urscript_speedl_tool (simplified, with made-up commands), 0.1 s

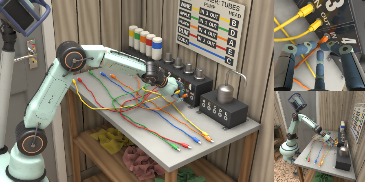R 212 919 1650, 59 68 43, 78 -35 -51, 14, tips 0 -16 146, 9 6 143, -14 11 147. Base. Camera 975, 1 48 88, 100 -1 0

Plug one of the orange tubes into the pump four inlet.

speedl(in_tool([0.000, 0.000, 0.000, 0.00, 0.00, 0.00]), a=5)
rq_move(220)
set_thumb([0.000, 0.000, 0.000])
set_index([0.000, 0.000, 0.000])
set_middle([0.000, 0.000, 0.000])
set_base([0.000, 0.000, 0.00])
